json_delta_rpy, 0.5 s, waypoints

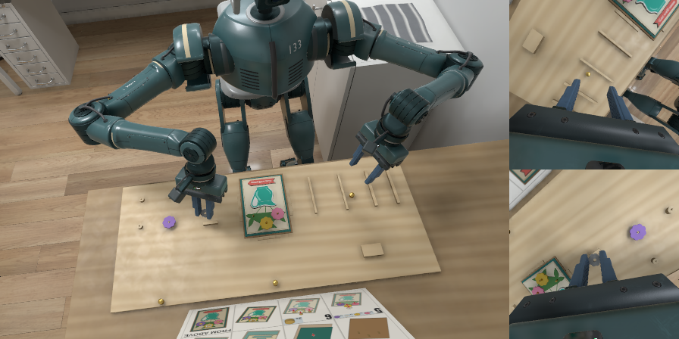R 464 -239 77, 30 -14 -94, -43 -90 0, 21. L 437 170 106, 11 -29 -95, -94 -34 0, 51. Base. Camera 821 -126 851, -51 3 -86, 16 99 -5

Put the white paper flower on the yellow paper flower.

{"right": {"position": {"x": 12.6, "y": 124.9, "z": -1.7}, "rotation": {"roll": 0.2, "pitch": -0.1, "yaw": 0.1}, "grip": 0.08}, "left": {"position": {"x": 0.0, "y": 0.1, "z": 0.1}}, "base": {"forward": -0.2, "left": 0.0, "turn_left": 0.0}}
